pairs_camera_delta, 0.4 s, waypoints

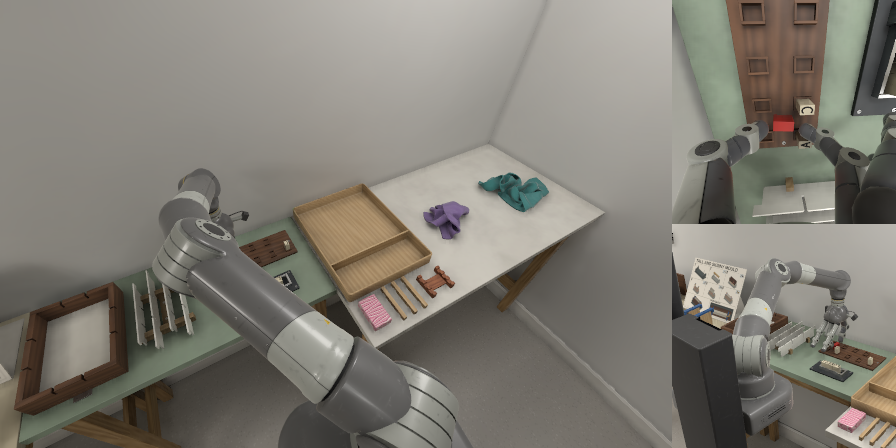R -360 105 995, 3 73 68, 41 61 -68, 41, tips 0 -33 176, 30 124 157, 0 31 178, -30 125 157. Camera 1702, 0 -69 -72

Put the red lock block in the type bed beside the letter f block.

position x=+0 y=+8 z=+9 rotation rx=+0.1 ry=+0.0 rz=+0.0 grip=+1 thumb thumb_x=+0 thumb_y=+0 thumb_z=+0 index index_x=+0 index_y=+0 index_z=+0 middle middle_x=+0 middle_y=+0 middle_z=+0 ring ring_x=+0 ring_y=+0 ring_z=+0
